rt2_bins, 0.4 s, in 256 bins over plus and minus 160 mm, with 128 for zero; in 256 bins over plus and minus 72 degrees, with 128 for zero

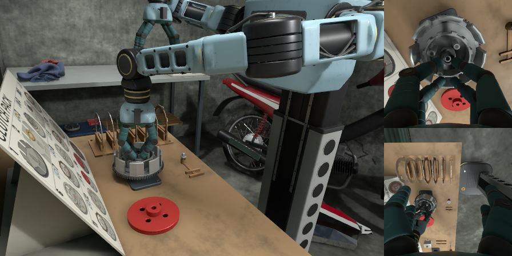R 349 -252 300, 0 0 -100, -100 0 0, 112, tips 19 -66 131, 19 66 131, -19 66 131, -19 -66 131. L 490 -35 74, 0 0 -100, -94 33 0, 11, tips 18 12 132, 19 -14 132, -19 -12 131, -19 11 131. Base. Camera 689 562 391, -47 -80 -37, -87 49 6

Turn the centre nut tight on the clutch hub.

0 128 128 128 128 128 128 0 128 128 128 128 128 128 128 128 128 128 128 128 115 125 128 130 128 211 252 128 127 128 128 132 127 128 128 127 128 128 128 128 128 128
